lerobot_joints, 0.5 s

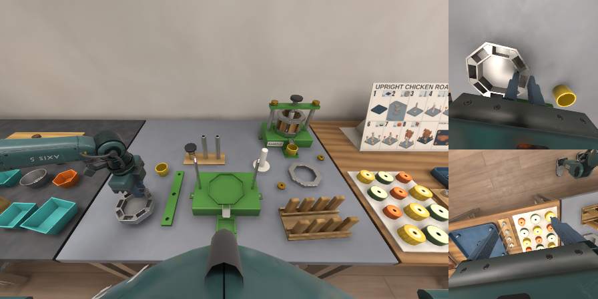R joints 101 29 76 85 81 99 64, 197 -669 264, 0 0 -100, 0 100 0, 110. L joints 95 60 -117 109 -96 67 -40, 418 289 50, 1 0 -100, 100 0 1, 19. Torso joints 443. Base. Head 0 43. Camera 113 0 526, 73 0 -68, 0 -100 0
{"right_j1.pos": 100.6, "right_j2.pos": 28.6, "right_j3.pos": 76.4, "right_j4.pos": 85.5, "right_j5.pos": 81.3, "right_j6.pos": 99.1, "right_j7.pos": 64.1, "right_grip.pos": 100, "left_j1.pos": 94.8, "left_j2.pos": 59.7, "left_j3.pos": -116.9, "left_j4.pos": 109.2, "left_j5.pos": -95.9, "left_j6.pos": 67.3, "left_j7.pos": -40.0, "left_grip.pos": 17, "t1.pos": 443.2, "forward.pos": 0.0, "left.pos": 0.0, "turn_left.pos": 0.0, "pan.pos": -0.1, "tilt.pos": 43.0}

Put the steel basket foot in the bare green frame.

{"right_j1.pos": 100.6, "right_j2.pos": 28.6, "right_j3.pos": 76.4, "right_j4.pos": 85.4, "right_j5.pos": 81.3, "right_j6.pos": 99.1, "right_j7.pos": 64.1, "right_grip.pos": 100, "left_j1.pos": 107.6, "left_j2.pos": 53.5, "left_j3.pos": -110.6, "left_j4.pos": 121.4, "left_j5.pos": -84.7, "left_j6.pos": 79.3, "left_j7.pos": -24.5, "left_grip.pos": 0, "t1.pos": 443.3, "forward.pos": -0.3, "left.pos": 0.1, "turn_left.pos": 0.0, "pan.pos": -0.1, "tilt.pos": 43.0}
